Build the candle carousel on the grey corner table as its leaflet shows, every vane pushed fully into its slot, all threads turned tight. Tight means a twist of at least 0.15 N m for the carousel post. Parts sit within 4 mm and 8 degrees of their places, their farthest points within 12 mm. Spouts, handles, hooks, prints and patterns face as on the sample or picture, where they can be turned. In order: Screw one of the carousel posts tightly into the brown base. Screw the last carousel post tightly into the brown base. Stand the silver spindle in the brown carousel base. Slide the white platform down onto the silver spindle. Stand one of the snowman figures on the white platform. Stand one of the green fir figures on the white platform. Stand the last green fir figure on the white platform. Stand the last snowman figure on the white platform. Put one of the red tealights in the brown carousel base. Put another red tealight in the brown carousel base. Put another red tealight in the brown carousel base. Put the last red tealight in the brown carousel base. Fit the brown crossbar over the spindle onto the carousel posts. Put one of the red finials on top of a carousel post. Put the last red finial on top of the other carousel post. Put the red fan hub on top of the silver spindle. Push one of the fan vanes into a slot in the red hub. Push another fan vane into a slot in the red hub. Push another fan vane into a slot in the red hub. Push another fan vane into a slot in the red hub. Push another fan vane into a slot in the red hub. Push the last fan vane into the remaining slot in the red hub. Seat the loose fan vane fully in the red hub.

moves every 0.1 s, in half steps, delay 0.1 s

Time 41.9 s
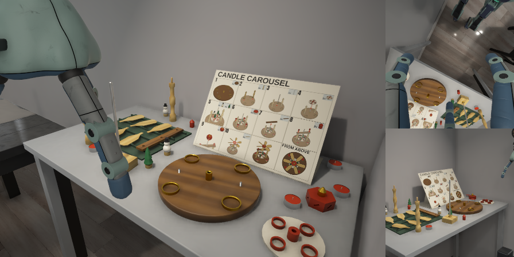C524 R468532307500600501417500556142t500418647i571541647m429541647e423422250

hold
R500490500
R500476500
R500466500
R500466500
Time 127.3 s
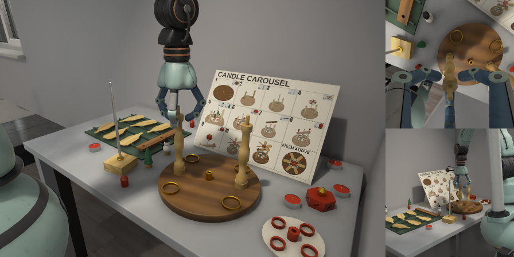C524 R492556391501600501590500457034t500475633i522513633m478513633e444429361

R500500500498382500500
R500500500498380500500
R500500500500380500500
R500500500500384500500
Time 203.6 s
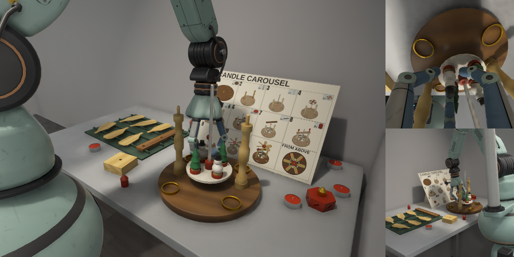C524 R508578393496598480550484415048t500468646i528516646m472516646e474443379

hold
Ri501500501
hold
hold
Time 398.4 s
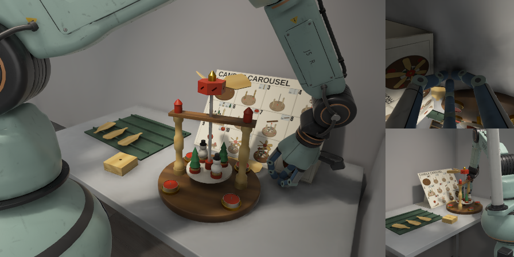C524 R562594387484593534418507443008t500488647i510506647m490506647e515472356

R515500463
R513500463
R513500463
R513500465
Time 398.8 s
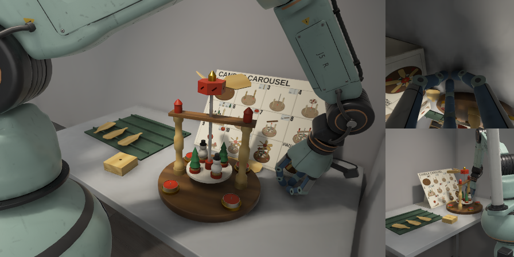C524 R565594379484593534418507443008t500488647i510506647m490506647e517473352

R513500465
R512500471
R507500483
R502500494
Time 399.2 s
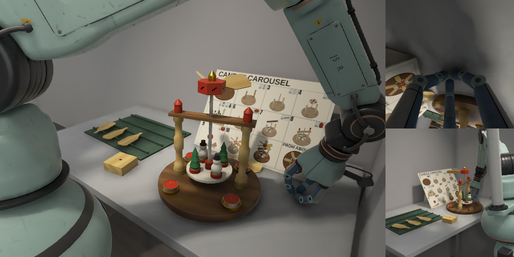C524 R567594372484593534418507443008t500488647i510506647m490506647e518474348

hold
hold
R494498506494510500500
R489494511488522499500
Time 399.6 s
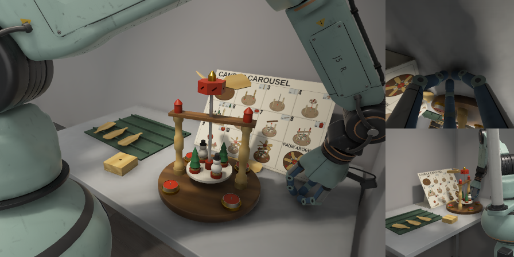C524 R567594372485593533417506445008t500488647i510506647m490506647e517473349

R485490513484530499500
R485490513480532498500
R485490515480532498500
R485490515480534496500
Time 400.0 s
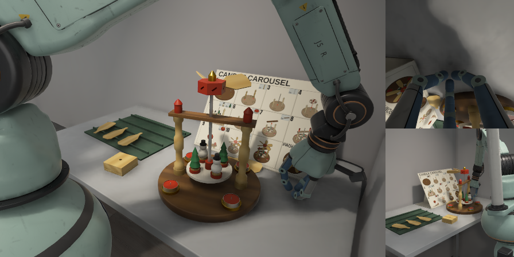C524 R564592375493597523406501465008t500488647i510506647m490506647e512466354

R483490515482534497500
R483490515482532499500
R485494509488526499500
R492498503
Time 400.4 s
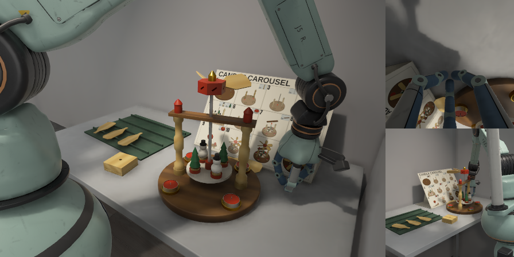C524 R561590377499599512401500488008t500488647i510506647m490506647e508461359

hold
hold
hold
R500500500498488500500
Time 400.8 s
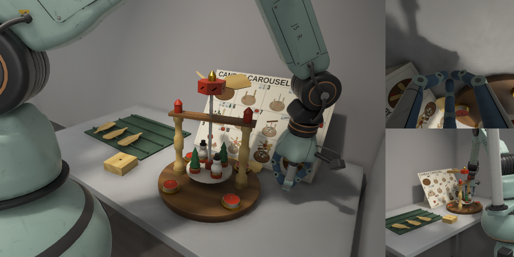C524 R560590377499599512401500489008t500488647i510506647m490506647e508461359

R500500500498476498500
R498500502500470498500
R498498502498466498500
R498498502498462498500
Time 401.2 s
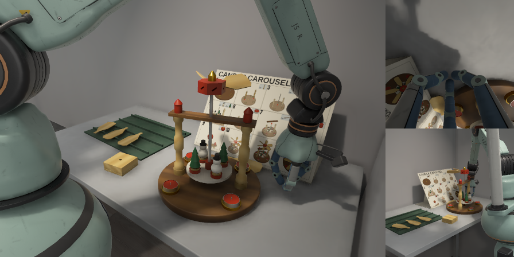C524 R560590377498599511405501468008t500488647i510506647m490506647e507461360

R498498502498462498500
R498500502498462498500
R500500502500464498500
R500498502500464498500
